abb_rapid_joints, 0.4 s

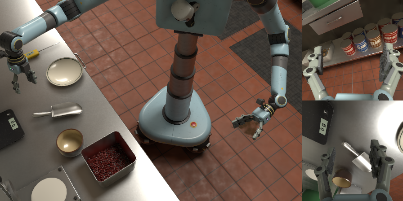R joints 28 58 70 55 -94 -89, 469 -649 1043, 21 0 -98, -93 31 -20, 68. L joints -17 33 82 -47 45 -139, 409 319 864, 74 -64 -19, -65 -63 -42, 104. Torso joints 543. Camera 1154 15 2168, -54 -9 -84, -19 98 1
T_ROB_R: MoveAbsJ [28.1,58.2,69.7,55.5,-94.3,-88.8], vmax, fine, tool0;
T_ROB_R: g_MoveTo 68.0;
T_ROB_L: MoveAbsJ [-17.2,32.7,82.1,-46.9,45.1,-139.0], vmax, fine, tool0;
T_ROB_L: g_MoveTo 104.0;
Set_torso [542.5];

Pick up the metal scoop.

T_ROB_R: MoveAbsJ [36.4,52.3,59.1,51.4,-97.8,-111.9], vmax, fine, tool0;
T_ROB_L: MoveAbsJ [-17.1,32.7,82.0,-46.9,45.1,-139.0], vmax, fine, tool0;
